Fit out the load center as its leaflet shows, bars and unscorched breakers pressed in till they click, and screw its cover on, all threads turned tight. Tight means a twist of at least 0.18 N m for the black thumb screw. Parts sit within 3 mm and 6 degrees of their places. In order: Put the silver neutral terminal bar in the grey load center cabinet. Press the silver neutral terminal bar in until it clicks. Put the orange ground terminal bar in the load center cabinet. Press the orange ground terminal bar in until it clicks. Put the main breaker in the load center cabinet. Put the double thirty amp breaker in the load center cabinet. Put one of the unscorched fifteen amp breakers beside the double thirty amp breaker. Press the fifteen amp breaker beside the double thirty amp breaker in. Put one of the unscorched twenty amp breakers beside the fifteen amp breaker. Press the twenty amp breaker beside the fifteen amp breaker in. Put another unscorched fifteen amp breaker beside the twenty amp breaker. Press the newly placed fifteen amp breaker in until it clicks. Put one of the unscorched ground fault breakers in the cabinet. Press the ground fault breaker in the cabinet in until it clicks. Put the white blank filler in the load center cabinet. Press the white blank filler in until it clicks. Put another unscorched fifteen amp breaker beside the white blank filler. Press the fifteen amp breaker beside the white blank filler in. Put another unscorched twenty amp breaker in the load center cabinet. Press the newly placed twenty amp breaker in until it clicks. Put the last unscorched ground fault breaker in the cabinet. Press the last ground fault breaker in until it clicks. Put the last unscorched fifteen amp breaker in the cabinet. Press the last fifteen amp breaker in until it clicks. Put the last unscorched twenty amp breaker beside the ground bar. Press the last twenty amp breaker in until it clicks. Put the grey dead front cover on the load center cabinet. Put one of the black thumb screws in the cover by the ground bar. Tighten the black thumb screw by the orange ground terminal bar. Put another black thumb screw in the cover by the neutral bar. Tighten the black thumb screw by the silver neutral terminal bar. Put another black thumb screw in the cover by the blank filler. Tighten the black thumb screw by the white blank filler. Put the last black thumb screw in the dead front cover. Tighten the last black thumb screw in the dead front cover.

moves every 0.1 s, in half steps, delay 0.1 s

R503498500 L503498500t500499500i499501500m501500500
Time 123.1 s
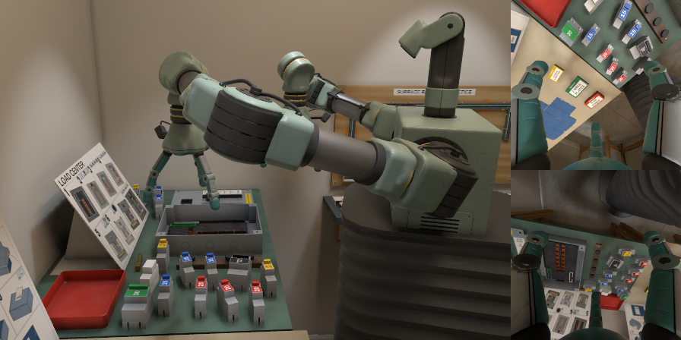C517 R526579539500600500475500403142t500418647i571541647m429541647e546540603 L466577467500600500525500597142t500582647i571459647m429459647e498529405

R493504483494490505500 Lt500491500i492505500m508505500
R476514458485472514500 Lt500488500i490506500m510506500
R459522437476456524500 Lt500489500i490505500m510506500
R448524424471446531500 Lt500492500i490505500m509505500
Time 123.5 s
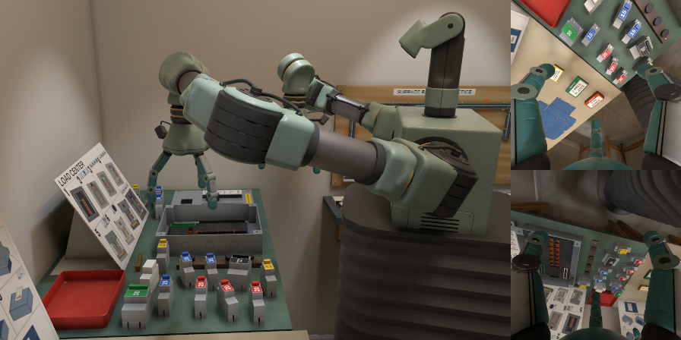C517 R523580535496600495484494401142t500418647i571541647m429541647e545541602 L467577467500600500525500597127t500572647i562464647m438464647e498529405

R443520418467444536500 Lt500494500i490505500m510506500
R442516412465442539500 Lt500495500i491506500m510505500
R444508409463442545500 Lt500495500i491506500m510505500
R445500405461440551500 Lt500493500i490506500m510506500
